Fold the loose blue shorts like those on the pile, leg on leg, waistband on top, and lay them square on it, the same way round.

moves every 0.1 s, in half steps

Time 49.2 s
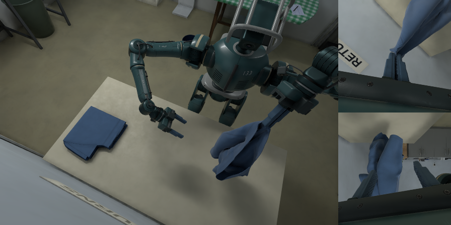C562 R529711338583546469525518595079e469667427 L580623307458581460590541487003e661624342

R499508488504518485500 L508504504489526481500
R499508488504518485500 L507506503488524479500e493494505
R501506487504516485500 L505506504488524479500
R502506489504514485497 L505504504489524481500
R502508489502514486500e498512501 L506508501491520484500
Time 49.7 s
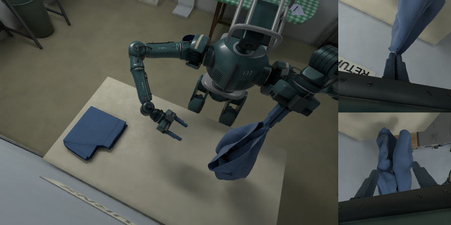C562 R529713335584535458542509590073e468672429 L582624308464585461590520462003e660623342

R500508490502512489500 L503514500495514489500
R503506490503508490500 L503520500497510492500
R506504491503508493500 L503526500498508494500
R506504491501506494500 L503526500499508496500
R505504494501506494497 L501524502499506496500
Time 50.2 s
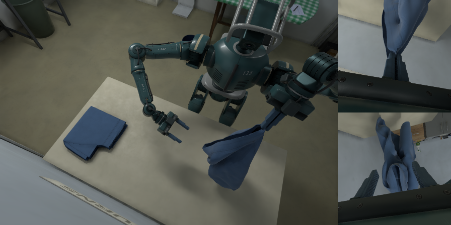C562 R531715332582529451550503586073e468675428 L582631308467586462587512452003e661625340

R505504494501506494500 L501522502499506496500
R505502494502504496500 L501520502
R505502497500502497500 L501514502499504498500e507504503
R503500498500502497500 L500508500
L500502500
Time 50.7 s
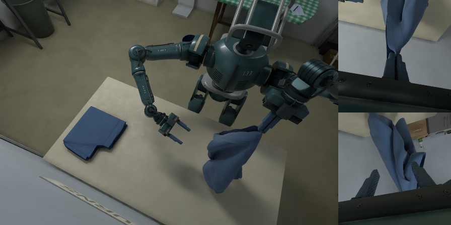C562 R532716331582526448553500585070e468677428 L583636308468587463586509449003e663627339

L500500500
hold
hold
hold
hold
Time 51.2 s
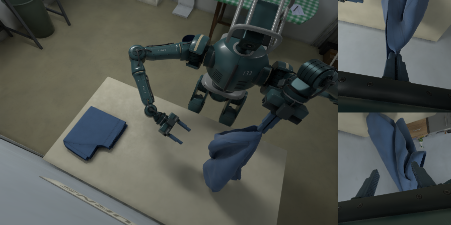C562 R532716331582526448553500584070e468677428 L582636308468587463586509449003e663627339

hold
hold
hold
hold
hold
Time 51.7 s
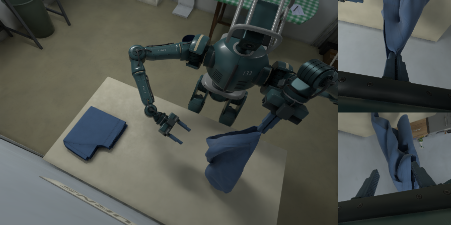C562 R532716331582526448553500585070e468677428 L582636308468587463586509449003e663627339

hold
hold
hold
hold
hold
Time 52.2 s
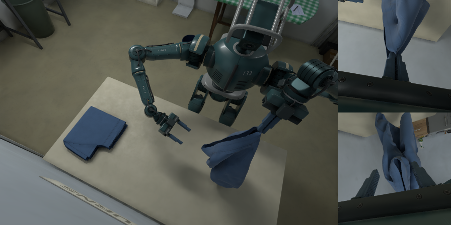C562 R532716331582526448553500585070e468677428 L582636308468587463586509449003e663627339

hold
hold
hold
hold
hold
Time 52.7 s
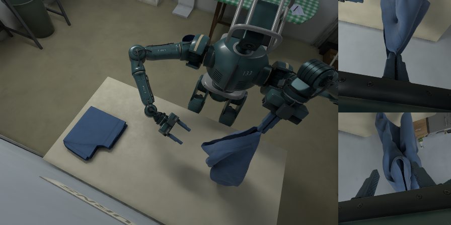C562 R532716331582526448553500585070e468677428 L582636308468587463586509449003e663627339

hold
hold
hold
hold
hold
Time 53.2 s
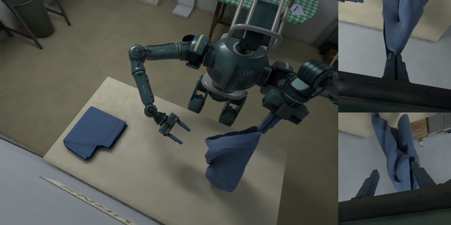C562 R532716331582526448553500584070e468677428 L582636308468587463586509449003e663627339

hold
hold
hold
hold
hold
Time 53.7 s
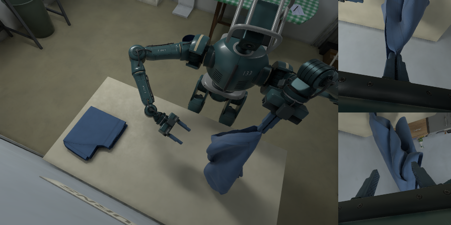C562 R532716331582526448553500584070e468677428 L582636308468587463586509449003e663627339

hold
hold
hold
hold
hold
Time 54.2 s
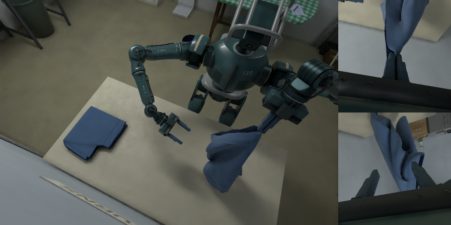C562 R532716331582526448553500584070e468677428 L582636308468587463586509449003e663627339

hold
hold
hold
hold
hold
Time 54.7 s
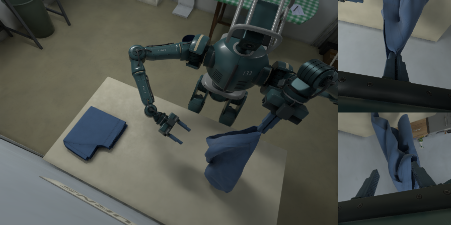C562 R532716331582526448553500585070e468677428 L582636308468587463586509449003e663627339

hold
hold
hold
hold
hold
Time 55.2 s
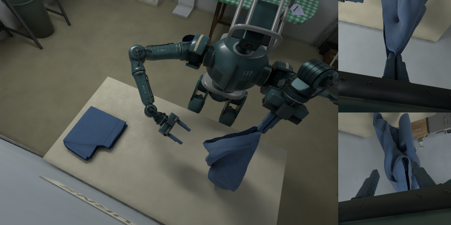C562 R532716331582526448553500584070e468677428 L582636308468587463586509449003e663627339

hold
hold
hold
hold
hold
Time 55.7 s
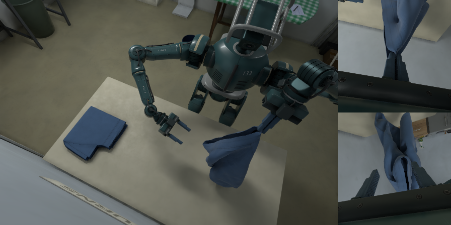C562 R532716331582526448553500584070e468677428 L582636308468587463586509449003e663627339

hold
hold
hold
hold
hold
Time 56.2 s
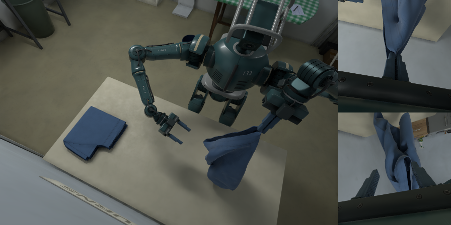C562 R532716331582526448553500584070e468677428 L582636308468587463586509449003e663627339

hold
hold
hold
hold
hold
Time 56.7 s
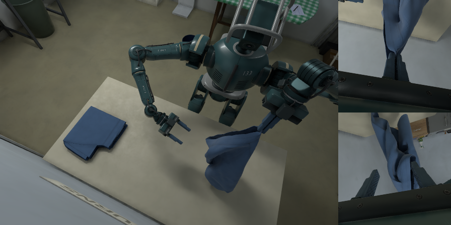C562 R532716331582526448553500584070e468677428 L582636308468587463586509449003e663627339

hold
hold
hold
hold
hold
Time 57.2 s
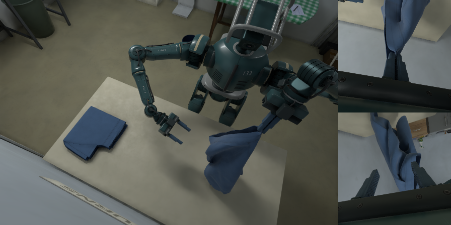C562 R532716331582526448553500585070e468677428 L582636308468587463586509449003e663627339

hold
hold
hold
hold
hold
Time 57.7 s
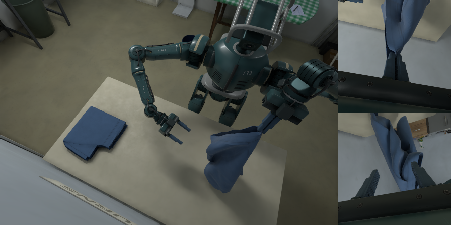C562 R532716331582526448553500584070e468677428 L582636308468587463586509449003e663627339

hold
hold
hold
hold
hold
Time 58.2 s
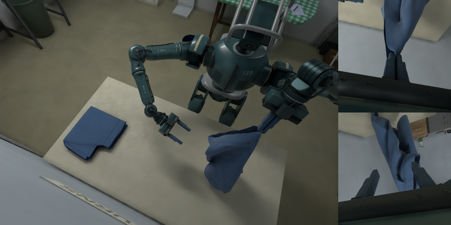C562 R532716331582526448553500584070e468677428 L582636308468587463586509449003e663627339

hold
hold
hold
hold
hold
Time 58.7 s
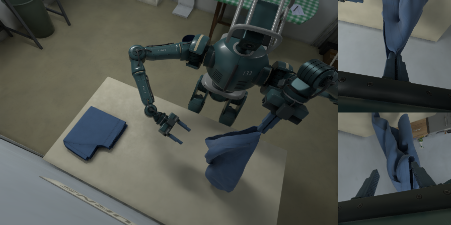C562 R532716331582526448553500584070e468677428 L582636308468587463586509449003e663627339

hold
hold
hold
hold
hold
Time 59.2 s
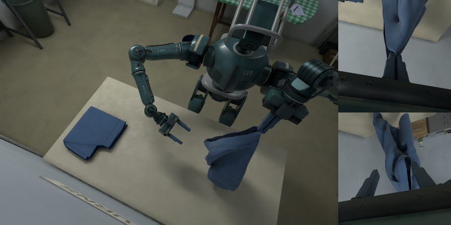C562 R532716331582526448553500584070e468677428 L582636308468587463586509449003e663627339

hold
hold
hold
hold
L501506502
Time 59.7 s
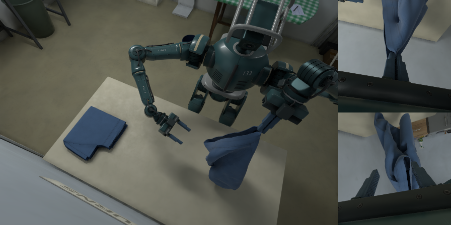C562 R532716331582526448553500584070e468677428 L582636308468587462586509449003e663627339

L501516502
L500526500
L500532500
L501534502
L501534502
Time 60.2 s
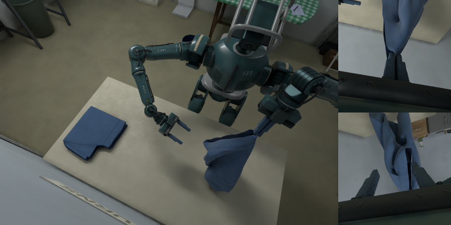C562 R532716331582526448553500585070e468677428 L583644308468587462586509449003e666630337

L500536500e511508495
L500532500
L501526502
L501518502
L500508500
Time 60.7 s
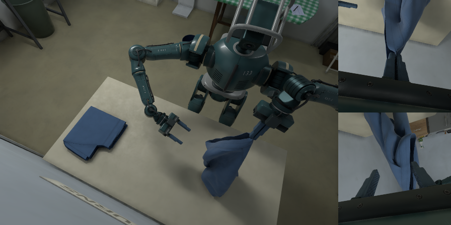C562 R532716331582526448553500584070e468677428 L583652308468587462586510449003e669633336

L498502501
hold
hold
hold
hold
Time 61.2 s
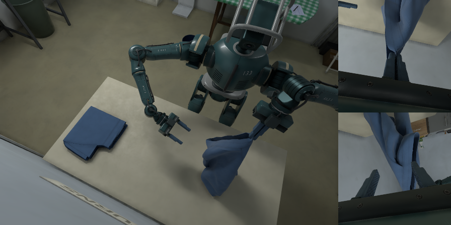C562 R532716331582526448553500585070e468677428 L582652308468587462586509449003e669633336

hold
hold
hold
hold
hold
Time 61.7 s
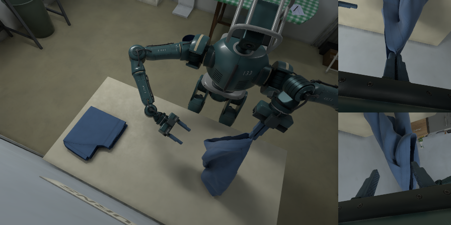C562 R532716331582526448553500585070e468677428 L582652308468587462586509449003e669633336

hold
hold
hold
hold
hold
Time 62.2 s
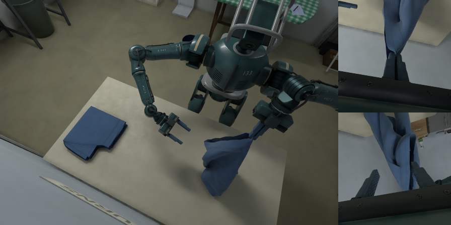C562 R532716331582526448553500585070e468677428 L582652308468587462586509449003e669633336

hold
hold
hold
hold
hold
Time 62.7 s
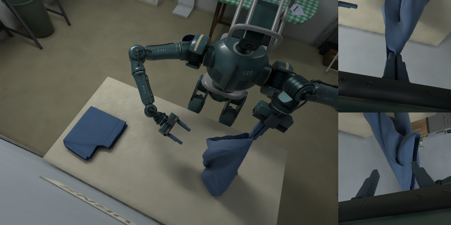C562 R532716331582526448553500584070e468677428 L582652308468587462586509449003e669633336

hold
hold
hold
hold
hold
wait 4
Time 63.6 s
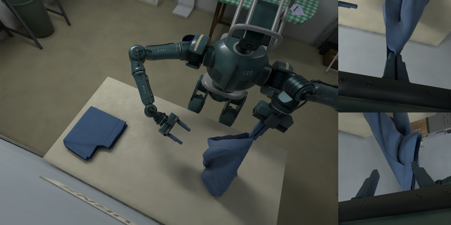C562 R532716331582526448553500584070e468677428 L582652308468587462586509449003e669633336

hold
hold
hold
hold
hold
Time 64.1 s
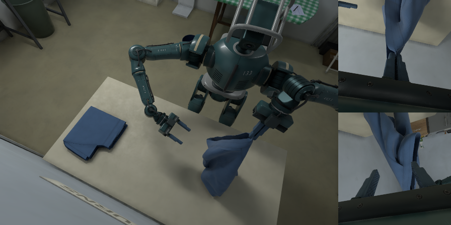C562 R532716331582526448553500584070e468677428 L582652308468587462586509449003e669633336

hold
hold
hold
hold
hold
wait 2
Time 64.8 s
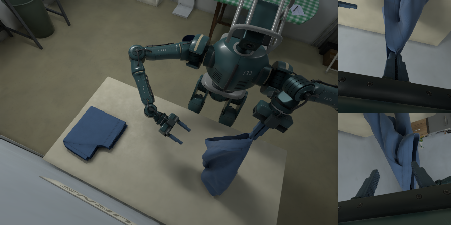C562 R532716331582526448553500584070e468677428 L582652308468587462586509449003e669633336

R500498500500500500497
R503488500
R507476500501500502495
R512460499504500502500
R517446500506498501494e505458497
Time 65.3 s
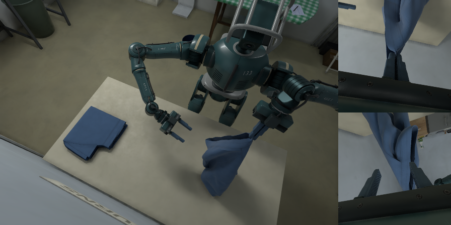C562 R534709331581528449553499585059e468673428 L582652308468587462586509449003e669633336

R524436500506498501500
R529432497506498501494
R533434494506498501500
R537436494506498501494
R540440491506496501500
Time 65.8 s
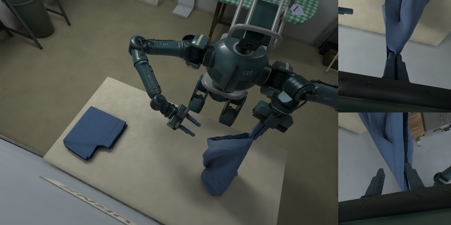C562 R543691330582532453552494586045e471661426 L582652308468587462586509449003e669633336

R543446492507496500494
R548448488507498500500e523450474
R551452486506498501495
R557456484504498502500
R560462485506498501496
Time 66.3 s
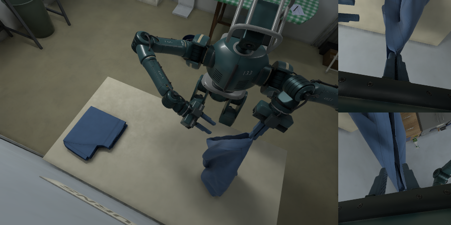C562 R556679327583535456549490586034e477648418 L582652308468587462586509449003e669633336

R557468484506498501500
R552474483
R541482488503500500500
R529488492
R514494495
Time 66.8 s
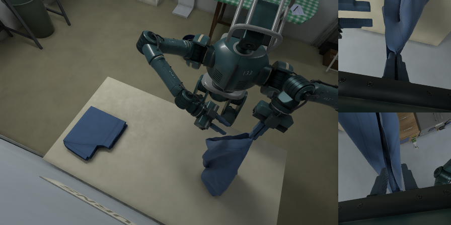C562 R569672323583537459549487586030e485642410 L582652308468587462586509449003e669633336

R502498499500500500497
R498500501
hold
hold
hold
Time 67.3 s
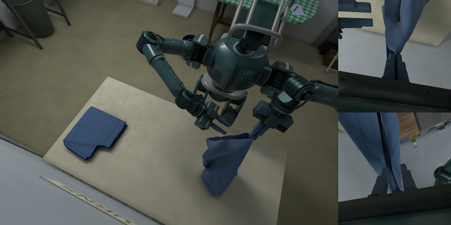C562 R569672323583537459549487586027e485641410 L582652308468587462586509449003e669633336

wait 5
R504502499
R509504499
R513506498
R518508497
R521510495
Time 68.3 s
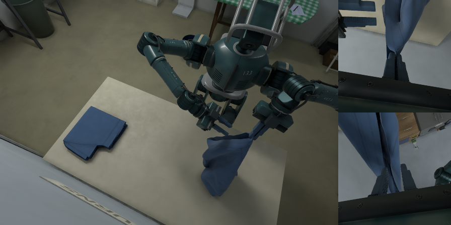C562 R572673323583537459549487586027e486642408 L582652308468587462586509449003e669633336

R521510492
R522510489
R522510489e515498480
R522510489e516496481
R522510489
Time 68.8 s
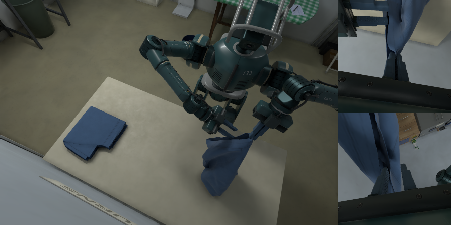C562 R578676320583537459549487586027e489641403 L582652308468587462586509449003e669633336

R518508490
R514504492
R507502495
R502502499
hold
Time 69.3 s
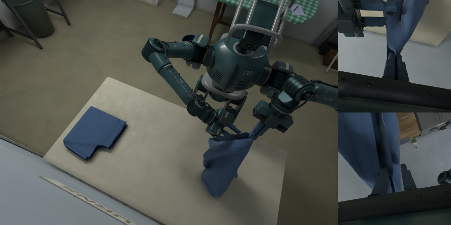C562 R581678318583537459549487586027e491642400 L582652308468587462586509449003e669633336

hold
hold
hold
hold
hold
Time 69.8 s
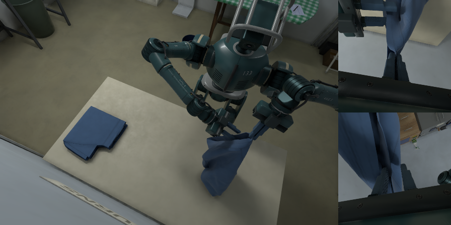C562 R581678318583537459549487586027e491642400 L582652308468587462586509449003e669633336

hold
hold
hold
hold
hold
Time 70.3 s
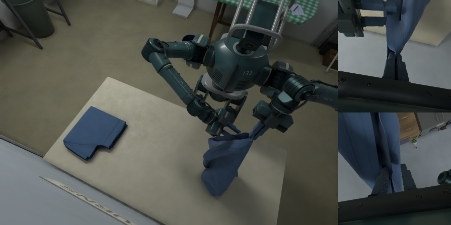C562 R581678318583537459549487586027e491642400 L582652308468587462586509449003e669633336

hold
hold
hold
hold
hold
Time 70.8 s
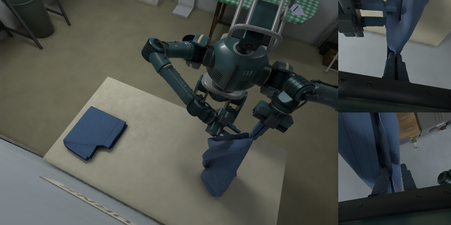C562 R581678318583537459549487586027e491642400 L582652308468587462586509449003e669633336

hold
hold
hold
hold
hold
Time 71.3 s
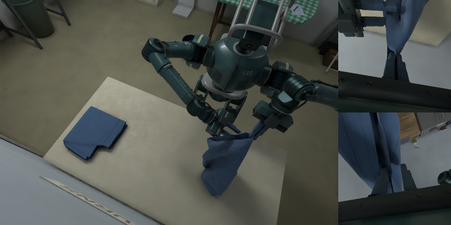C562 R581678318583537459549487586027e491642400 L582652308468587462586509449003e669633336

hold
hold
hold
hold
hold
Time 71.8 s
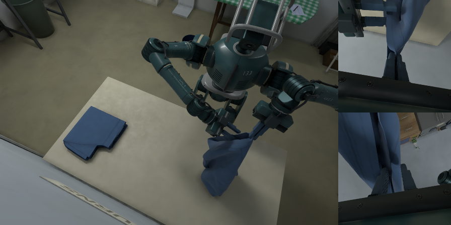C562 R581678318583537459549487586027e491642400 L582652308468587462586509449003e669633336

hold
hold
hold
hold
hold
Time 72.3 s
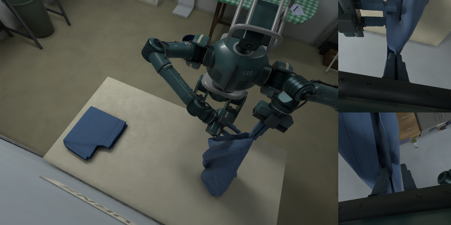C562 R581678318583537459549487586027e491642400 L582652308468587462586509449003e669633336

hold
hold
hold
R500500500500500500496
R499500498500500500490
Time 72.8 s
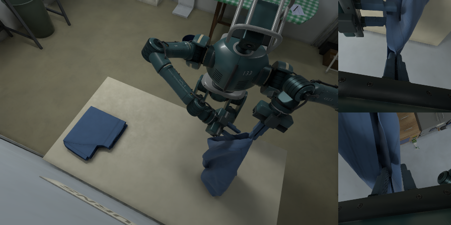C562 R581678318583537459549487586024e491642400 L582652308468587462586509449003e669633336

R499500496
R500500497500500500494
R500500497
R500502497500500500496
R500502497
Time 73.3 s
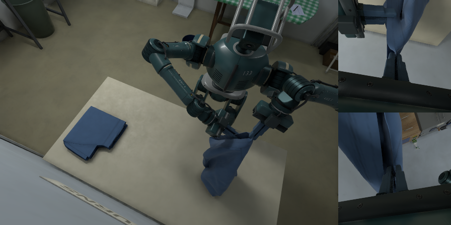C562 R581678317583537459549487586004e491642399 L582652308468587462586509449003e669633336

R498500497500500500495
R498500497
hold
hold
hold
